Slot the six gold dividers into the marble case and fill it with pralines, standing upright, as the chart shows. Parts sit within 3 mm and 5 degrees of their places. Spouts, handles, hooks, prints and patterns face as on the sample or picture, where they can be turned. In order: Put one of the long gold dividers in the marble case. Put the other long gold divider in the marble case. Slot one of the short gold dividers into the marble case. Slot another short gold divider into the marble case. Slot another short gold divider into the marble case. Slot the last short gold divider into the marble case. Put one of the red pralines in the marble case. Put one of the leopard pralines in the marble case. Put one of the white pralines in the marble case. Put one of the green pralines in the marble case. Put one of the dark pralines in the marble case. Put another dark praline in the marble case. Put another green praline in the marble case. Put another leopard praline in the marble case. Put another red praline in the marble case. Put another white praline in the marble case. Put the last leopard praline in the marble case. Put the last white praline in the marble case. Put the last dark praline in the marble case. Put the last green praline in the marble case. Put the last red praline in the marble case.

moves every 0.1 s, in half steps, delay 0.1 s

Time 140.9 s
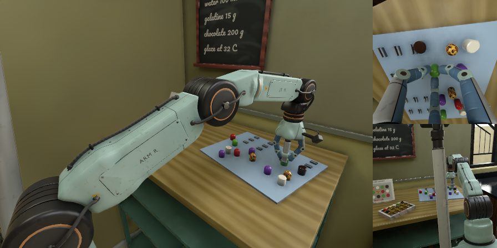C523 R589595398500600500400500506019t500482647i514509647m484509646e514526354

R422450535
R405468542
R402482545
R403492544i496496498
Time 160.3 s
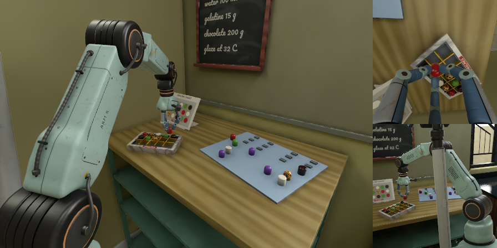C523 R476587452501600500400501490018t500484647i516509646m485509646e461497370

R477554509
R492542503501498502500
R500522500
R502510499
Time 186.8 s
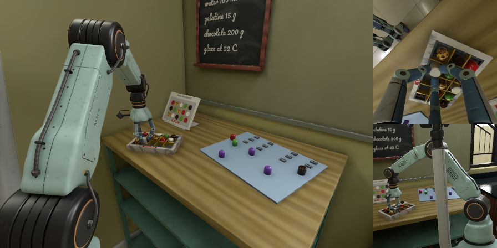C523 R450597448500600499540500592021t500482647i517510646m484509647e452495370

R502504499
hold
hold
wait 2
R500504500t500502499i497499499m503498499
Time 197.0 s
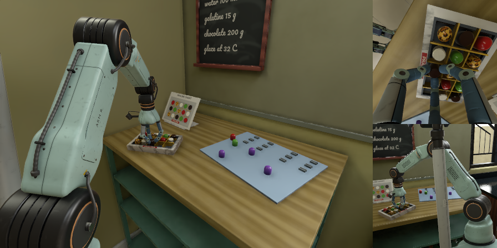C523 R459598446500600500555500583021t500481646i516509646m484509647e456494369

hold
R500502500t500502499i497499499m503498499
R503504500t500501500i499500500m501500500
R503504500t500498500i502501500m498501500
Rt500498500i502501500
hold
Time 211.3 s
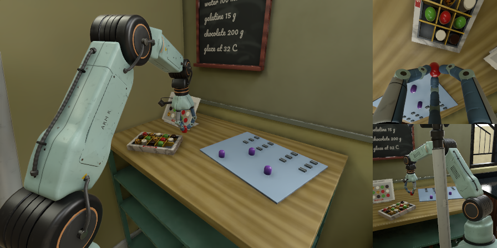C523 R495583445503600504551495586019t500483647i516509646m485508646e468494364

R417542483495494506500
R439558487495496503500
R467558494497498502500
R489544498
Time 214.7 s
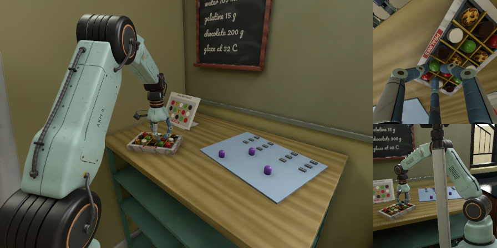C523 R470595444500600500523500597027t500478647i519510646m482511647e460493366

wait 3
R500506500
R500512500
R500516500
R500514500
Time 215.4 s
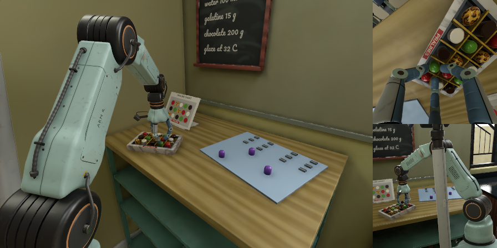C523 R470597444500600500523500597027t500478647i519510646m482511647e460494367

R499510498
R499508498
hold
hold
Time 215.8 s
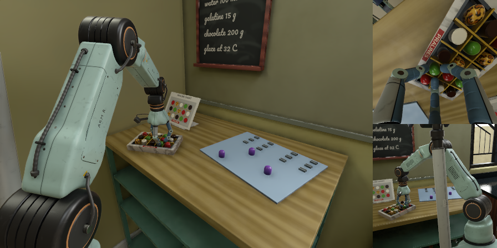C523 R469599444500600500523500597027t500478647i519510646m482511647e460494368

hold
R499500498t500505500i496498500m504498500
hold
R499500498t500505500m504497500
Rt500502499m502499499
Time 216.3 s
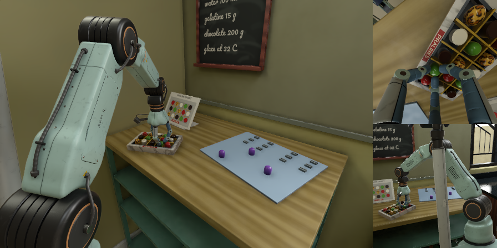C523 R469599444500600500523500597019t500483647i516509646m485509647e460494367

R497500500t500502499i498499499m502498499
R496500498t500502499i497498499m503498499
R499500498
hold
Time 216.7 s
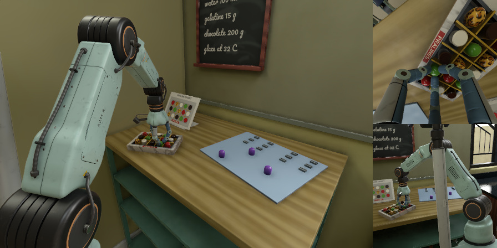C523 R469599443500600500523500597017t500484646i515508646m486508646e460494367

hold
Ri498499499m501499499
Rt500501500i499500500m501500500
Rt500499500i501501500m499501500
Rt500496500i503502500m497502500
hold
Rt500498500
Rt500499500m498501500
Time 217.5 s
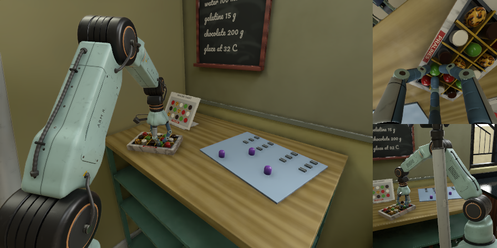C523 R469599444500600500523500597022t500481646i517509646m484509646e460494367

hold
hold
R500492500t500488500i510506500m490506500
R500480500t500478500i519511500m482511500
R500462500
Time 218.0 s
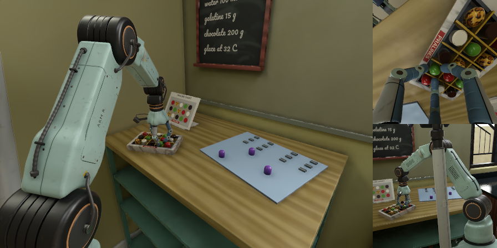C523 R469598444500600500523500597036t500473647i522512646m478513646e460493367

R497446500m489506500
R484430509
R471420521
R459430529
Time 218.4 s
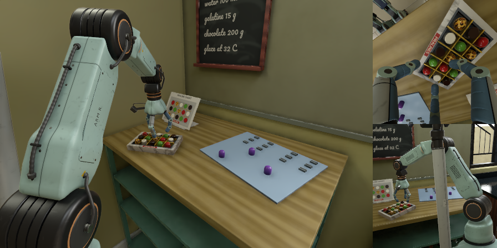C523 R467584445500600501523499597067t500458646i536520646m464521646e458491364

R453446533
R460462526
R474476518
R485486510
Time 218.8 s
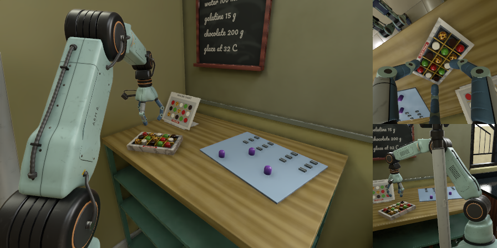C523 R458573451500600500523500597068t500458646i537521646m464521646e455491365

R492494506
hold
R500500500
hold
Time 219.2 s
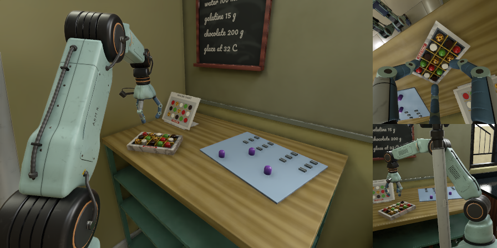C523 R456572452500600500523500597068t500458646i537521646m464521646e454492366

hold
hold
hold
hold
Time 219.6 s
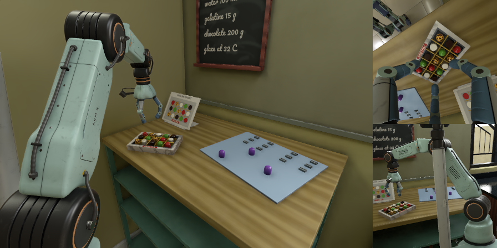C523 R456572452500600500523500597068t500458646i537521646m464521646e454492366

hold
hold
hold
hold
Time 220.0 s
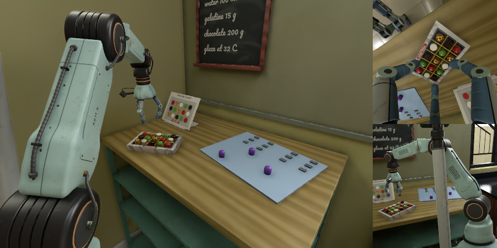C523 R456572452500600500523500597068t500458646i537521646m464521646e454492366

done
